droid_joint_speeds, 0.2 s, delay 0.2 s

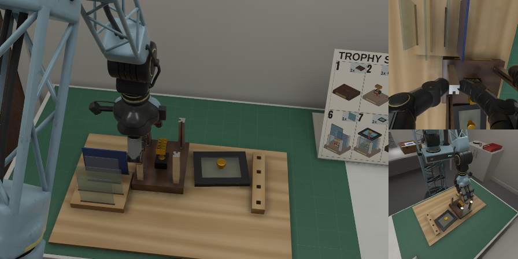R joints 1 31 4 119 -3 27 -5, 635 32 138, 5 2 -100, 98 18 5, 13, tips 0 -19 176, 30 95 176, 0 17 179, -30 101 174. Torso joints 567. Camera -83 -277 963, 70 17 -70, 27 -96 3

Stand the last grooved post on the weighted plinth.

[0.00, -0.18, 0.02, -0.01, 0.02, 0.19, 0.01, 0.90, 0.000, -0.002, 0.006, 0.000, 0.152, -0.096, 0.000, 0.001, 0.003, 0.000, 0.108, -0.086, 0.000]
